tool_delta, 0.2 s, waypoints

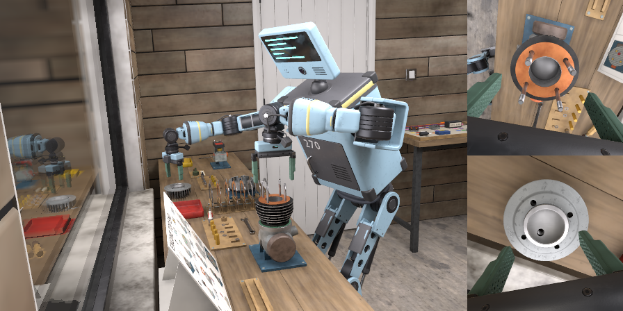R -328 567 2062, 1 100 1, 73 0 -69, 86. L 109 391 1337, -2 100 0, -98 -2 -18, 110. Base. Camera 672, -1 23 97, 100 6 0

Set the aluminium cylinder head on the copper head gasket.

R504502517500500501496 L500500500 B500500500
